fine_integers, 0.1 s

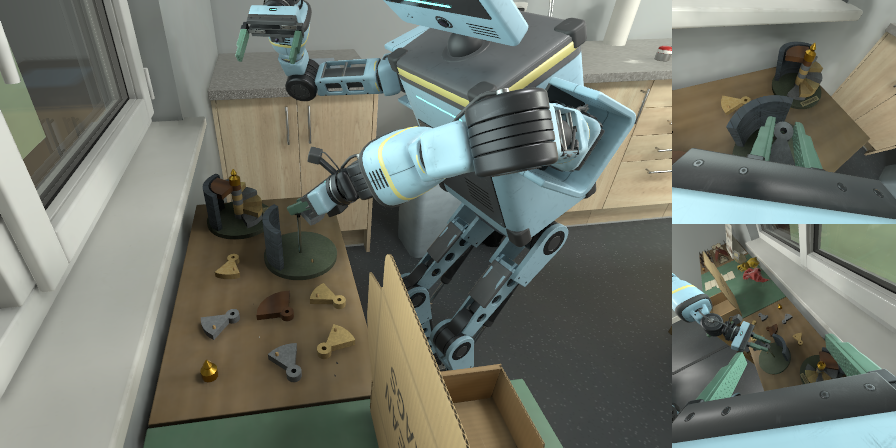R 488 -208 408, 46 67 -58, 82 -57 0, 110. L 501 -4 140, 46 -67 -58, -82 -57 0, 25. Base. Camera 752 765 639, -34 -76 -56, -91 41 0
48782,-20768,40791,-21810,-11412,-11283,11000,50055,-376,14041,21790,-11410,11276,2522,0,0,0

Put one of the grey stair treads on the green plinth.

48773,-20766,40783,-21807,-11409,-11281,11000,50048,-371,11901,21771,-11424,11313,13,2,-2,0
